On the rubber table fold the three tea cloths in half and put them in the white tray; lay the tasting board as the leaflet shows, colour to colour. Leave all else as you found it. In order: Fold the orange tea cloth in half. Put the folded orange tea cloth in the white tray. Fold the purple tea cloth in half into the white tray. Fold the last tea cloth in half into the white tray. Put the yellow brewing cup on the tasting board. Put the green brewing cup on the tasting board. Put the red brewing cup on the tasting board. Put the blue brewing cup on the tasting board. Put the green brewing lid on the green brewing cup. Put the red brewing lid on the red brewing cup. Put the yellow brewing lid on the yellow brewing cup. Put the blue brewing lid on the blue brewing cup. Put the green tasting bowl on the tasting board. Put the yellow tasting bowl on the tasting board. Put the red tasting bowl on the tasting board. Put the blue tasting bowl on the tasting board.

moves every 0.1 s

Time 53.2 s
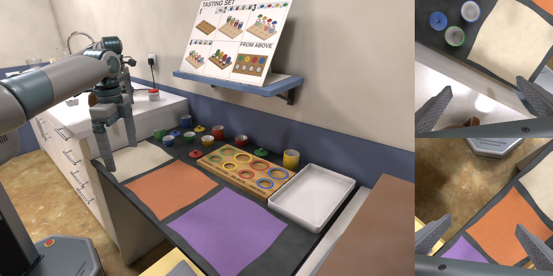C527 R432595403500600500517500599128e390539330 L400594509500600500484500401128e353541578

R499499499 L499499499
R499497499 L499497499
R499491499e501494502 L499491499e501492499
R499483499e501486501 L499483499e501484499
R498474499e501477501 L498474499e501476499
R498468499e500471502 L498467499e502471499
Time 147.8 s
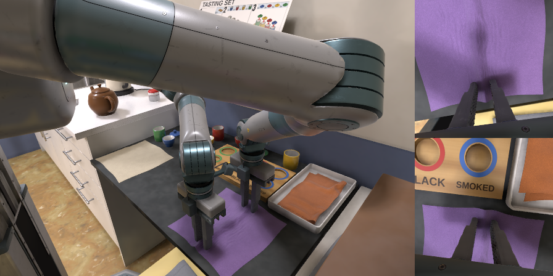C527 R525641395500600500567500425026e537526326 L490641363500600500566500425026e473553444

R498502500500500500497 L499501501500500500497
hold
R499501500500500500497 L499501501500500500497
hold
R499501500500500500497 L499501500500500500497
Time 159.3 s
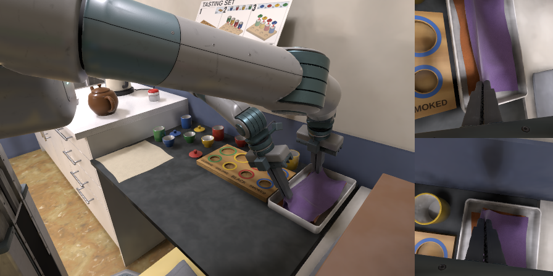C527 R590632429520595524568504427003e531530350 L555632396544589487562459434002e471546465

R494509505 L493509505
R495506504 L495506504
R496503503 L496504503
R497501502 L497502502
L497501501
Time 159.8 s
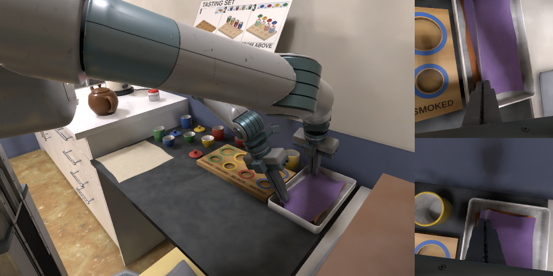C527 R588635430520595524568504427003e530533352 L554635398544589487562459433002e469548466

R498499501
hold
hold
hold
R499498500500500500515 L498499499500500501516
hold
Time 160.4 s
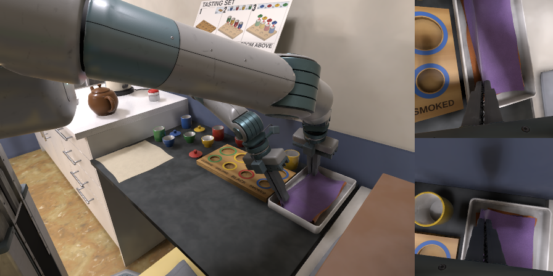C527 R588636431520595523568504427003e530533353 L554636398544589487562459433003e469548466

L499499500500500500500
R498499499
R498497499 L499497501
R497493499 L498494501
R496489500 L496490502499500501500
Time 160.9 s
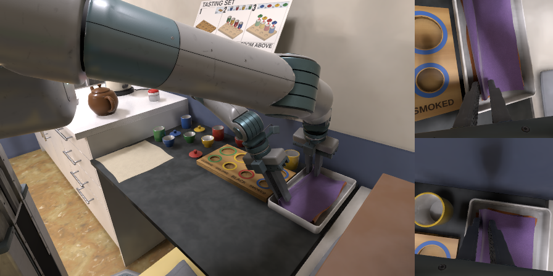C527 R588636431520595524568504427018e530533353 L553635398544589487563459433018e469548466

R495486502500499500500 L495487504
R494485504 L494485505
R493484505 L494484505e502490509
R494484504 L495484504
R496483502 L497484503
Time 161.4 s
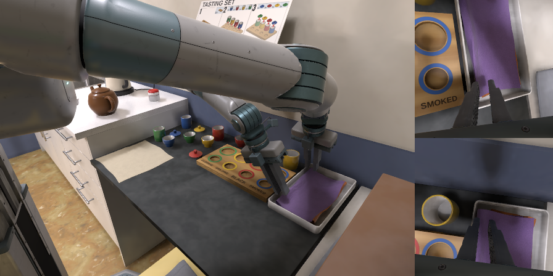C527 R587630432520595524569504428018e532529351 L552630399543589486563459434018e469545470

R498482500 L498484501
R499482499 L500483499
R499484498 L500484498
R499487498 L500487499
R500490498 L500491499
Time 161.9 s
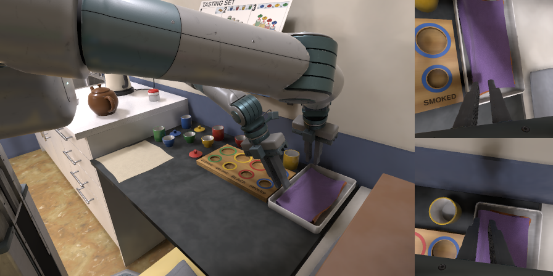C527 R587624432520595524569504428018e534524349 L552624399543589486563459434018e470542472

hold
hold
hold
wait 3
R497498499 L499499499
hold
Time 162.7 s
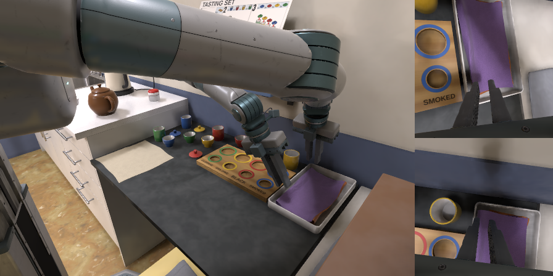C527 R587623432520595524569504428018e534524348 L552623399543589486563459434018e470541472

hold
hold
hold
R491495493499502500524 L490495497501502501524
R482491485498503501500 L481492493502504503500e503492501
R470486476497505502500 L468488489503506506500e504488503
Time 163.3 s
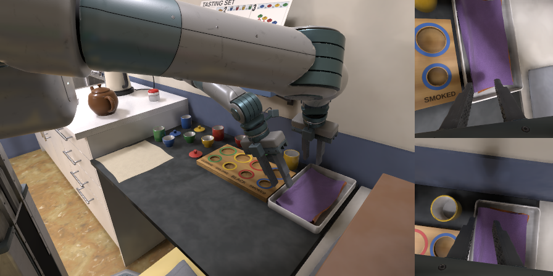C527 R585622430520595522568503427042e535522345 L550622398542590486562461432043e471540472

R461483470496506503500 L458486486503507508500e505485504
R454483466495507503500 L450486485504508509500
R451484465495507503500e508476470 L446487486504509510500
R449488466495507504500e506480475 L443490487504510511500
R447492467495507505500e504484478 L441493489505510511500
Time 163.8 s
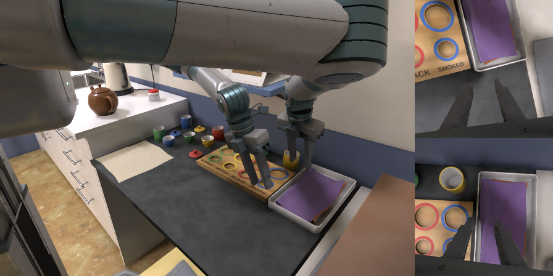C527 R568616417518597516561501421042e539511332 L532617392529595487558471424042e472535474

R445496469494508507500e503489485 L437496490506510512500
R442498472494509508500 L435497492507510512500
R439499475494509509500 L431498494507510512500
R436498479494509510500 L429498496508510512500e504496494
R436499483494508510500 L429499498508509512500e504497492
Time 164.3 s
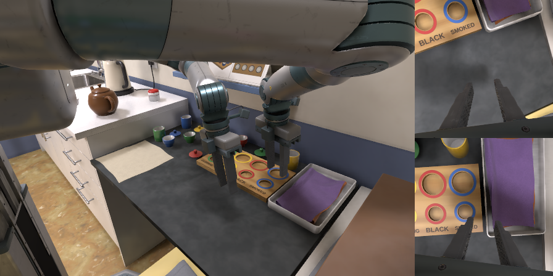C527 R548615407511599508552501415042e540508326 L509616389514599491551485415042e473533473

R439499487494508509500 L433499499507508511500e504497492
R450499490495506508500 L445500500506507509500e502501494
R462499494496505506500 L459500501504505507500
R477499497 L475499501
L487499500501502503500
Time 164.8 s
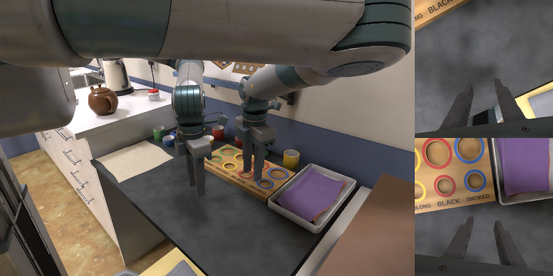C527 R528615402501600500544500410042e540508327 L486616388501600499543499410042e474533471

hold
hold
hold
hold
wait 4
B497502504
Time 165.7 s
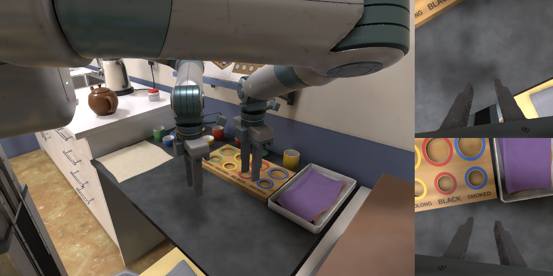C527 R526615402500600500543500410042e540509328 L484616388499600500542500409042e474533471

B490509517
R498499501 B479518534
B469525549
B462530559
B459532563
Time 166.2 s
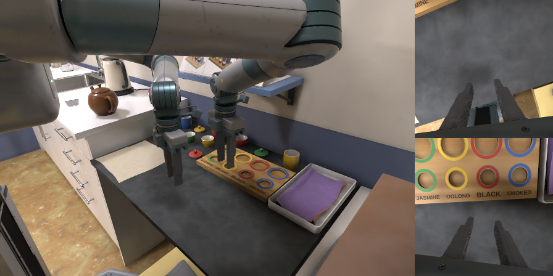C527 R509615420499600500553500415042e528508353 L468616402499600500552500415042e443533485

B460531561
B466526553
B475520540
B486511523
hold
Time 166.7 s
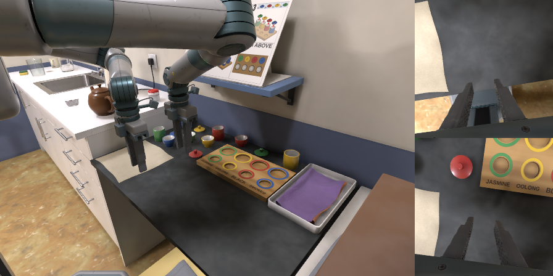C527 R471615446501600499569499428042e508509380 L435616420500600499568499427042e401533495

hold
hold
hold
L495498500
hold
